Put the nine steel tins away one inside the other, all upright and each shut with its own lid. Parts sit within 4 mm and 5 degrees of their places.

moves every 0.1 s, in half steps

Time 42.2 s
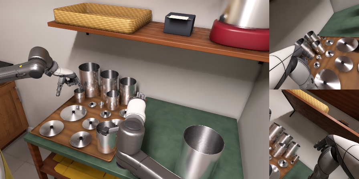C532 R506623404510576565512435575104t509490633i525612635m506612635r489613631e556614287 L422636460500600500422500438073t509510633i516388634m506453580r490457571e322607413

Ri496500500m499469495r499481501
Ri494500500m499444473r499449488
Ri493500500m500447455r500435456
Rm501471454r501456447
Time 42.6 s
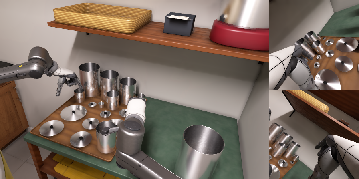C532 R506623404510576565512435575075t509490633i518611635m506551598r488548601e556614287 L422636460500600500422500438073t509510633i516388634m506453580r490457571e322607413

Rr502484461
Rm501499491
Rm500499497r501499493
Rr500501495
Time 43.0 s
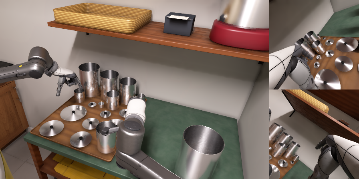C532 R506623404510576565512435575074t509490633i516612634m507547581r490542574e556614287 L422636460500600500422500438073t509510633i516388634m506453580r490457571e322607413

R507504499497500500500t501505501i500492502 L508498500t501495501i500508502
R520514503490502501500t501507501i500490502 L525498503501498501500t502491501i500512502
R538528510483502503500i500492501 L552496510503496503500t502489501i500513501
R558540516475504505500t501504500 L578496516504496504500t502490500i500511500
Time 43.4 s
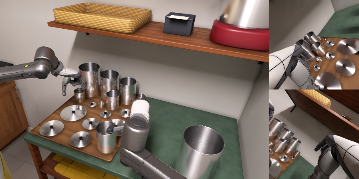C532 R511627405510581557514442580061t510497634i517602636m507547580r489543572e557611286 L430636462498600501423499436056t510499634i517402636m506453580r490457571e327605418

R571548520467504507500t501503500e513446504 L596496523506494506500t502491500i500508500e587492568
R578554522465504507500t500501500i500501500e510436513 L602496526507494504500t501492500i499503500e606518567
R576556523463504508500t500506501i500493501m500500499r500500499 L607496526507494504500t501497500i500502500e618538560
R578554522463506508500t500500499i500499500m500500501 L609496525507494504500t500501500i500498500
